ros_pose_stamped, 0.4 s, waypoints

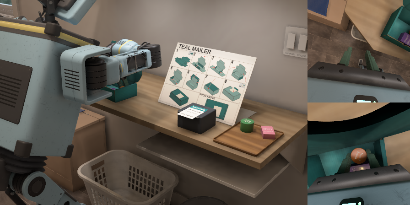R 553 21 37, 33 -7 -94, -23 -97 -1, 45. L 394 319 159, 35 0 -94, 0 -100 1, 41. Base. Camera -896 -1200 738, 75 54 -38, 58 -82 -2
right_pose: {position: {x: 0.5532, y: 0.0213, z: 0.0372}, orientation: {x: 0.979, y: -0.113, z: 0.169, w: 0.016}}
right_gripper: {position: 0.0449}
left_pose: {position: {x: 0.3936, y: 0.3188, z: 0.1589}, orientation: {x: 0.984, y: 0.001, z: 0.177, w: 0.003}}
left_gripper: {position: 0.0407}
base: {forward: 0.0000, left: 0.0000, turn_left: 0.000}

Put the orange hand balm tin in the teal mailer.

right_pose: {position: {x: 0.5532, y: 0.0213, z: 0.0256}, orientation: {x: 0.979, y: -0.113, z: 0.170, w: 0.016}}
right_gripper: {position: 0.0599}
left_pose: {position: {x: 0.3937, y: 0.3188, z: 0.1588}, orientation: {x: 0.984, y: 0.001, z: 0.177, w: 0.003}}
base: {forward: 0.0000, left: -0.0001, turn_left: 0.000}
